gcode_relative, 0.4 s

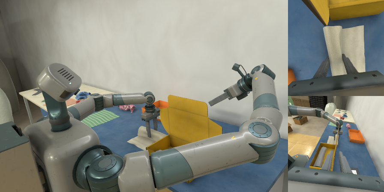R 726 -158 362, -1 82 -58, 100 2 0, 25. L 724 311 40, 0 0 -100, -100 -2 0, 51. Base. Camera -156 -707 751, 61 73 -31, 74 -66 -11

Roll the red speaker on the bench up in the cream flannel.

T2 G91 G1 X5.1 Y0.0 Z-6.0 A0.0 B0.0 C0.0 S35.5
